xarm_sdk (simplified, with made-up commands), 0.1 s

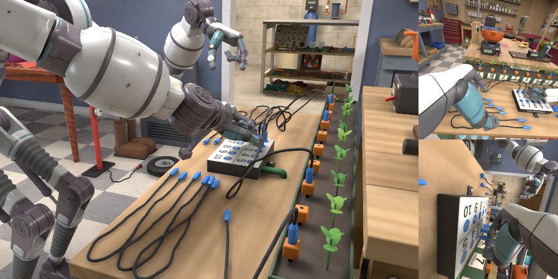R 885 -1 69, 77 42 -47, -46 89 3, 0, tips 25 45 133, 27 71 135, 9 56 78. L 695 285 198, 17 -62 -77, -96 -27 0, 50, tips 21 -10 153, 22 -106 155, 9 -54 92. Base. Camera 1084 -856 409, -35 86 -37, 93 37 0
right.set_servo_cartesian([885.4, -0.9, 69.2, 176.0, 61.6, -156.0])
right.set_gripper_position(0)
right.move_thumb(24.9, 45.0, 133.1)
right.move_index(27.0, 71.4, 135.3)
right.move_middle(8.8, 56.3, 78.2)
left.set_servo_cartesian([694.9, 285.4, 197.7, -179.9, -39.9, -74.5])
left.set_gripper_position(358)
left.move_thumb(21.2, -9.7, 153.4)
left.move_index(21.6, -106.0, 155.1)
left.move_middle(8.8, -54.4, 92.4)
base.move(0.0, 0.0, 0.0)

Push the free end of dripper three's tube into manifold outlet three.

right.set_servo_cartesian([884.0, -0.4, 65.9, 176.9, 60.6, -155.2])
right.move_thumb(25.9, 51.6, 129.8)
right.move_index(28.0, 64.4, 131.4)
right.move_middle(8.8, 56.3, 78.1)
left.set_servo_cartesian([694.9, 285.6, 197.6, -179.9, -39.9, -74.5])
left.set_gripper_position(355)
left.move_thumb(21.5, -10.2, 153.3)
left.move_index(21.5, -105.9, 155.1)
left.move_middle(8.8, -54.6, 92.4)
